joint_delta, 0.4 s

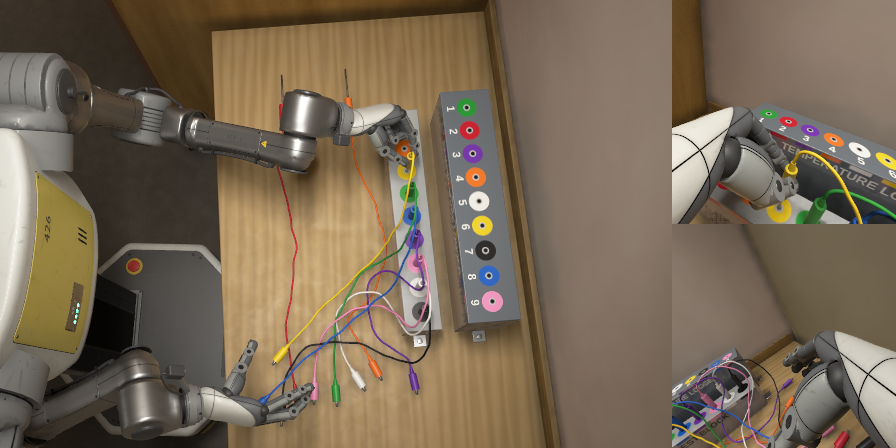R joints -29 9 -36 139 -28 -46 90, 407 -113 213, 54 67 -50, 78 -63 0, 104, tips 9 -10 133, 25 112 135, 7 113 135, -11 113 131. L joints 3 18 -11 112 -3 -55 82, 632 293 166, 54 -48 -69, -70 -72 -5, 2, tips 16 -38 134, 17 -63 135, 7 -48 68, -11 -46 60. Torso joints 856. Base. Camera 512 -169 1460, -1 24 -97, 100 2 -1

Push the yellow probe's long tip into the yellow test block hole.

R502500500500500498500500i500500500m500500500r500500500 L491486500460488543496499t506464483i508536481m500500500r500500500 B500500500
